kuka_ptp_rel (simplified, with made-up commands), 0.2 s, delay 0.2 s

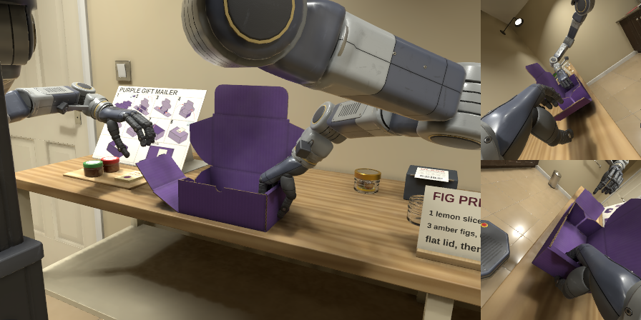R joints 44 71 -100 82 103 -57 -61, 465 -108 21, 0 -4 -100, 0 100 -4, 4, tips 15 39 121, 21 58 123, 5 59 123, -12 59 121, -27 62 109. L joints 66 62 -70 59 123 -100 -94, 458 298 128, 1 -50 -86, -2 86 -50, 58, tips 15 -11 124, 21 -83 125, 4 -85 125, -12 -86 122, -27 -84 110. Torso joints 635. Base. Camera -258 -387 329, 86 45 -23, 46 -89 2

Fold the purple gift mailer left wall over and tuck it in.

R: GRIP(0.0)
L: PTP_REL {A1 -0.35, A2 -1.14, A3 0.11, A4 -1.46, A5 -0.32, A6 -0.21, A7 -1.80}
L: GRIP(54.7)
